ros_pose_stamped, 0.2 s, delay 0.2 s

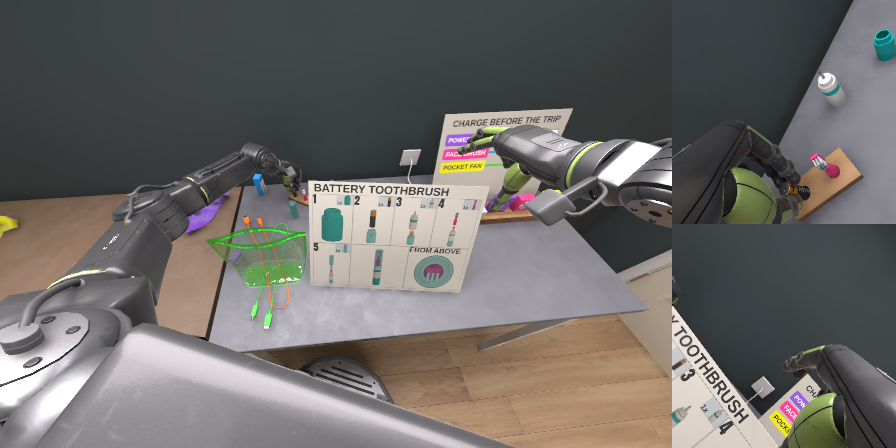R 471 -147 354, 42 10 -90, 74 53 41, 96, tips 15 -12 123, 23 106 124, 6 106 125, -10 40 66, -21 39 60. L 644 334 51, 1 0 -100, -97 26 -1, 8, tips 15 -33 124, 24 -54 126, 7 -58 125, -10 -40 66, -22 -39 60. Base. Camera 96 21 619, 59 17 -79, 27 -96 0
right_pose: {position: {x: 0.4713, y: -0.1469, z: 0.3543}, orientation: {x: 0.460, y: 0.860, z: 0.149, w: 0.166}}
right_gripper: {position: 0.0960}
right_thumb: {thumb_x: 0.0151, thumb_y: -0.0123, thumb_z: 0.1230}
right_index: {index_x: 0.0232, index_y: 0.1056, index_z: 0.1243}
right_middle: {middle_x: 0.0059, middle_y: 0.1064, middle_z: 0.1253}
right_ring: {ring_x: -0.0100, ring_y: 0.0398, ring_z: 0.0662}
right_little: {little_x: -0.0210, little_y: 0.0393, little_z: 0.0599}
left_pose: {position: {x: 0.6438, y: 0.3339, z: 0.0514}, orientation: {x: -0.610, y: 0.792, z: -0.001, w: 0.003}}
left_gripper: {position: 0.0083}
left_thumb: {thumb_x: 0.0151, thumb_y: -0.0328, thumb_z: 0.1245}
left_index: {index_x: 0.0237, index_y: -0.0539, index_z: 0.1261}
left_middle: {middle_x: 0.0067, middle_y: -0.0582, middle_z: 0.1251}
left_ring: {ring_x: -0.0099, ring_y: -0.0404, ring_z: 0.0661}
left_little: {little_x: -0.0216, little_y: -0.0391, little_z: 0.0597}
base: {forward: 0.0000, left: 0.0000, turn_left: 0.000}

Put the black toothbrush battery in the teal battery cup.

right_pose: {position: {x: 0.4714, y: -0.1469, z: 0.3542}, orientation: {x: 0.460, y: 0.860, z: 0.149, w: 0.166}}
right_thumb: {thumb_x: 0.0149, thumb_y: -0.0120, thumb_z: 0.1231}
right_middle: {middle_x: 0.0060, middle_y: 0.1064, middle_z: 0.1253}
right_ring: {ring_x: -0.0104, ring_y: 0.0403, ring_z: 0.0665}
right_little: {little_x: -0.0207, little_y: 0.0393, little_z: 0.0597}
left_pose: {position: {x: 0.6444, y: 0.3339, z: 0.0759}, orientation: {x: -0.610, y: 0.792, z: -0.004, w: 0.011}}
left_gripper: {position: 0.0000}
left_thumb: {thumb_x: 0.0160, thumb_y: -0.0477, thumb_z: 0.1199}
left_index: {index_x: 0.0219, index_y: -0.0471, index_z: 0.1230}
left_middle: {middle_x: 0.0056, middle_y: -0.0525, middle_z: 0.1225}
left_ring: {ring_x: -0.0099, ring_y: -0.0404, ring_z: 0.0631}
left_little: {little_x: -0.0206, little_y: -0.0391, little_z: 0.0567}
